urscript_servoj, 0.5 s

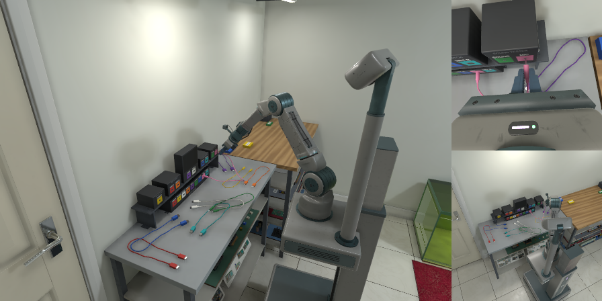R joints 28 35 -7 98 61 25 -80, 642 -299 130, 62 -3 -79, -7 -100 -1, 10. Torso joints 472. Base. Camera 65 1116 848, 33 -85 -42, -93 -36 0
servoj([0.4915, 0.6088, -0.1220, 1.7043, 1.0646, 0.4386, -1.4019])
rq_move(233)
set_torso([0.472])
set_base([0.000, 0.000, 0.0000])

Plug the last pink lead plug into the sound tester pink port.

servoj([0.4672, 0.6356, -0.1417, 1.6571, 1.0381, 0.4522, -1.3533])
rq_move(255)
set_base([0.000, 0.000, 0.0006])
